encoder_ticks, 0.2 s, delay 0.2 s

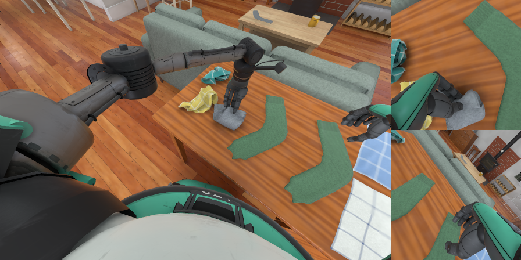R joints -20 61 28 124 55 -67 19, 431 -396 896, 0 0 -100, 100 -1 0, 44, tips 15 17 125, 21 76 125, 4 76 126, -13 77 121, -27 79 109. L joints 81 7 -86 64 77 -87 54, 482 -43 828, -65 3 -76, -76 3 65, 2, tips 15 -37 126, 22 -55 127, 4 -54 126, -13 -47 122, -28 -49 110. Torso joints 245. Base. Head 15 55. Camera 120 18 1277, 45 15 -88, 26 -97 -3
1820,2737,2364,3458,2672,1290,2266,44,15,17,125,21,76,125,4,76,126,-13,77,121,-27,79,109,2966,2127,1074,2774,2926,1059,2663,2,15,-37,126,22,-55,127,4,-54,126,-13,-47,122,-28,-49,110,245,0,0,2048,2218,2675

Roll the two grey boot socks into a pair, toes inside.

1820,2737,2363,3459,2672,1290,2267,44,15,17,125,20,76,126,4,77,126,-13,77,122,-28,78,109,2967,2146,1076,2797,2921,1059,2684,0,17,-60,117,20,-41,122,4,-49,124,-13,-46,121,-28,-49,110,244,0,0,2048,2218,2675
